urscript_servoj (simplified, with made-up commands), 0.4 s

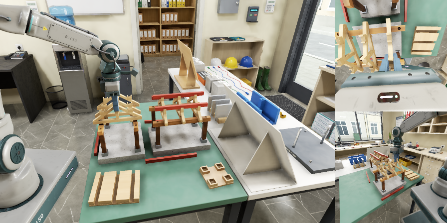R joints 81 -8 120 113 9 62 20, 348 278 239, 1 1 -100, 26 -97 -1, 12. Torso joints 525. Base. Camera 606 -452 637, -6 87 -49, 100 7 0
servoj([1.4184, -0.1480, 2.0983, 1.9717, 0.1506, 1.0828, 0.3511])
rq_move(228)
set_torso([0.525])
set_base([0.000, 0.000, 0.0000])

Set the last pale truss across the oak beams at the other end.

servoj([1.4550, -0.1567, 2.1355, 1.9911, 0.1587, 1.0542, 0.3443])
rq_move(255)
set_base([0.000, 0.000, 0.0002])
